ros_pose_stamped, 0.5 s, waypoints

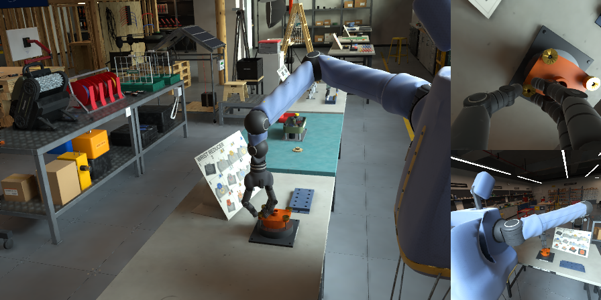R 640 -253 103, 0 0 -100, -88 -47 1, 14, tips 0 -17 176, 15 19 178, -15 19 178. Base. Camera 282 1134 871, 31 -89 -33, -95 -31 -5
pose: {position: {x: 0.6403, y: -0.2529, z: 0.1030}, orientation: {x: 0.859, y: -0.513, z: -0.001, w: 0.003}}
gripper: {position: 0.0138}
thumb: {thumb_x: 0.0000, thumb_y: -0.0174, thumb_z: 0.1757}
index: {index_x: 0.0152, index_y: 0.0185, index_z: 0.1777}
middle: {middle_x: -0.0152, middle_y: 0.0194, middle_z: 0.1777}
base: {forward: 0.0000, left: 0.0000, turn_left: 0.000}

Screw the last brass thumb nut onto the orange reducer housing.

pose: {position: {x: 0.6416, y: -0.2566, z: 0.1030}, orientation: {x: 0.529, y: -0.848, z: 0.000, w: -0.001}}
gripper: {position: 0.0001}
thumb: {thumb_x: 0.0000, thumb_y: -0.0120, thumb_z: 0.1733}
index: {index_x: 0.0152, index_y: 0.0112, index_z: 0.1754}
middle: {middle_x: -0.0152, middle_y: 0.0104, middle_z: 0.1747}
